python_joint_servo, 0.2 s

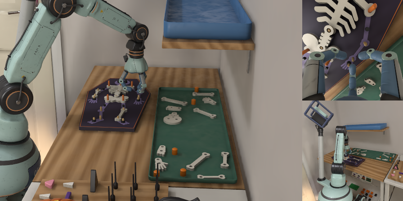R joints -33 11 100 -8 58 33, 409 247 43, -1 1 -100, 100 6 -1, 32, tips 0 -24 132, 21 12 132, -21 12 132. Torso joints 28. Base. Camera 565 -1535 745, -5 92 -38, 100 5 1
arm.servo_j([-0.582, 0.190, 1.739, -0.139, 1.017, 0.582])
arm.gripper.move(0.032)
arm.move_thumb(0.000, -0.024, 0.132)
arm.move_index(0.021, 0.012, 0.132)
arm.move_middle(-0.021, 0.012, 0.132)
torso.move(0.028)
base.move(0.000, 0.000, 0.000)

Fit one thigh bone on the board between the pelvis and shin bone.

arm.servo_j([-0.521, 0.280, 1.588, -0.130, 1.066, 0.510])
arm.gripper.move(0.030)
arm.move_thumb(0.000, -0.023, 0.132)
arm.move_index(0.019, 0.011, 0.132)
arm.move_middle(-0.019, 0.011, 0.132)
